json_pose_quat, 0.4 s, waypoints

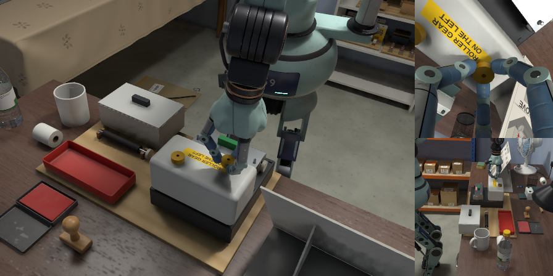R 511 -16 176, -1 -7 -100, -5 100 -7, 21, tips 0 -18 147, 16 9 146, -16 9 146. Base. Camera 997 74 648, -73 -20 -65, -30 95 5
{"arm": {"position": [0.511, -0.016, 0.176], "rotation": [0.005, 0.024, -0.999, 0.037], "gripper": 0.021, "thumb": [0.000, -0.018, 0.147], "index": [0.016, 0.009, 0.146], "middle": [-0.016, 0.009, 0.146]}, "base": [0.000, 0.000, 0.000]}

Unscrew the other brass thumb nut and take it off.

{"arm": {"position": [0.536, -0.029, 0.168], "rotation": [0.014, -0.193, -0.980, 0.038], "gripper": 0.006, "thumb": [0.000, -0.005, 0.140], "index": [0.000, 0.000, 0.138], "middle": [-0.001, 0.000, 0.138]}, "base": [0.000, -0.001, 0.000]}
